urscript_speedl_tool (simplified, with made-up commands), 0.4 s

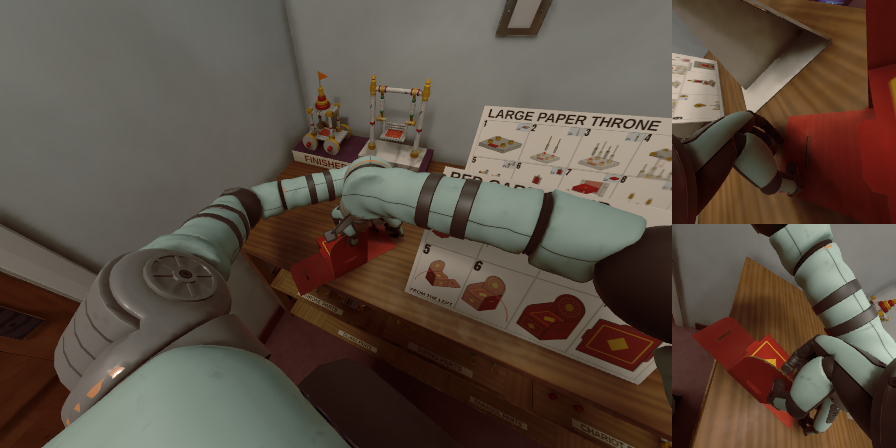R -15 428 302, 9 98 -18, -47 20 86, 0, tips 15 27 90, 17 37 87, 5 38 53. L 84 557 405, -20 98 7, -93 -21 29, 18, tips 14 -18 90, 14 -60 91, 5 -36 63. Base. Head 39 44. Camera 559, -7 77 63, 100 10 0

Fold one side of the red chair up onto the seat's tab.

right: speedl(in_tool([0.000, 0.000, 0.000, 0.00, 0.00, 0.00]), a=5)
right: rq_move(255)
right: set_thumb([0.000, 0.000, 0.000])
right: set_index([0.000, 0.000, 0.000])
right: set_middle([0.000, 0.000, 0.000])
left: speedl(in_tool([0.011, 0.011, 0.001, 0.00, 0.00, 0.00]), a=5)
left: rq_move(199)
left: set_thumb([0.000, 0.000, 0.000])
left: set_index([0.000, 0.000, 0.000])
left: set_middle([0.000, 0.000, 0.000])
set_base([0.000, 0.000, 0.000])
set_head([0.00, 0.00])
